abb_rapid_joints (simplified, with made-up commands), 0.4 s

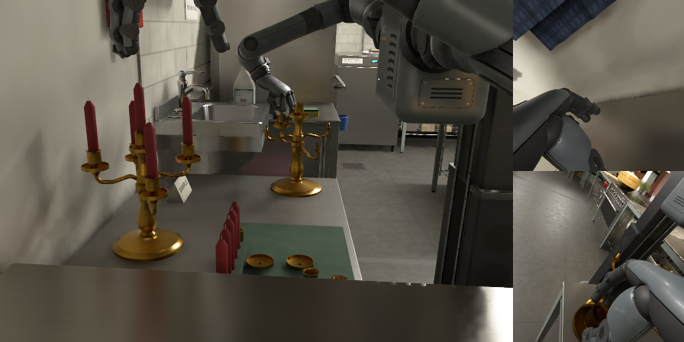R joints 68 99 -85 106 122 -97 -130, 362 -457 1004, -7 -12 -99, -86 51 0, 35, tips 16 21 124, 26 72 125, 6 72 125, -13 40 66. L joints -6 85 36 121 68 -99 54, 461 490 1261, 0 0 -100, -82 -58 0, 96, tips 17 13 122, 29 -106 123, 6 -107 125, -18 -107 121. Torso joints 726. Base. Camera 321 1035 1280, 8 -95 -30, -100 -8 1
T_ROB_R: MoveAbsJ [68.0,99.3,-85.5,106.4,122.1,-97.4,-129.7], v10, fine, tool0;
T_ROB_R: g_MoveTo 34.8;
T_ROB_R: Set_thumb [16.3,21.1,123.6];
T_ROB_R: Set_index [25.8,72.5,125.1];
T_ROB_R: Set_middle [5.6,72.4,124.8];
T_ROB_R: Set_ring [-13.1,40.1,66.3];
T_ROB_L: MoveAbsJ [-6.2,85.0,35.9,120.6,68.2,-98.9,54.1], v10, fine, tool0;
T_ROB_L: g_MoveTo 96.0;
T_ROB_L: Set_thumb [17.0,12.7,122.0];
T_ROB_L: Set_index [29.1,-106.0,123.5];
T_ROB_L: Set_middle [5.6,-106.9,124.6];
T_ROB_L: Set_ring [-18.0,-107.0,121.0];
Set_torso [726.4];
Set_base [0.0,0.0,0.0];

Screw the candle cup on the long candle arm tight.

T_ROB_R: MoveAbsJ [66.7,98.6,-84.3,117.3,105.3,-102.4,-148.1], v150, fine, tool0;
T_ROB_R: g_MoveTo 35.0;
T_ROB_R: Set_thumb [16.5,20.6,123.6];
T_ROB_R: Set_index [25.4,72.6,125.1];
T_ROB_R: Set_ring [-13.3,40.1,65.7];
